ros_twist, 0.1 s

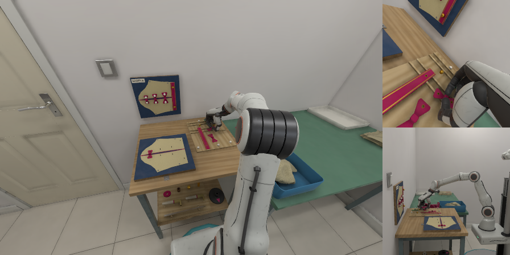R 678 -171 16, 0 1 -100, 95 30 0, 0, tips 25 51 153, 26 81 155, 9 62 98, -14 57 89, -30 56 79. Base. Head -14 37. Camera 26 135 553, 78 -19 -60, -24 -97 0

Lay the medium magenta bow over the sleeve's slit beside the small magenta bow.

twist: {linear: {x: 0.000, y: 0.000, z: 0.000}, angular: {x: 0.00, y: 0.00, z: 0.00}}
gripper: {position: 0.000}
thumb: {thumb_x: 0.000, thumb_y: 0.000, thumb_z: 0.000}
index: {index_x: 0.000, index_y: 0.000, index_z: 0.000}
middle: {middle_x: 0.000, middle_y: 0.000, middle_z: -0.014}
ring: {ring_x: 0.001, ring_y: 0.005, ring_z: -0.013}
little: {little_x: -0.003, little_y: 0.005, little_z: -0.014}
cmd_vel: {linear: {x: 0.000, y: 0.000}, angular: {z: 0.00}}
head: {pan: 0.00, tilt: 0.00}
